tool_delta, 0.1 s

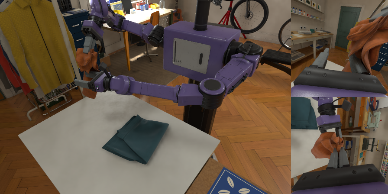R -271 309 755, -25 69 -68, -24 -72 -65, 8. L -301 408 696, -94 0 35, 35 0 94, 66. Base. Camera 1567, -3 60 80, 100 5 0

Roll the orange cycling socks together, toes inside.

R499492508497499501497 L500500500 B500500500
